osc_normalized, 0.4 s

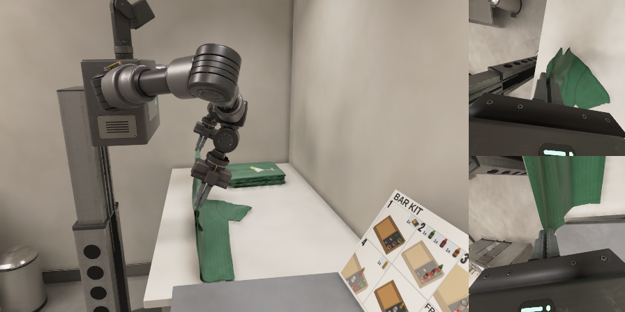R 291 -324 1072, -42 -1 -91, 91 1 -42, 4. L 285 303 1072, -43 0 -90, 90 1 -43, 5. Base. Camera 314 -1234 1470, 9 96 -27, 100 -10 -2

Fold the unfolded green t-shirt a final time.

[0.141, 0.001, -0.111, 0.000, 0.047, 0.000, 0.98, 0.179, 0.002, -0.090, 0.001, 0.042, -0.001, 0.89, 0.000, 0.000, 0.000]
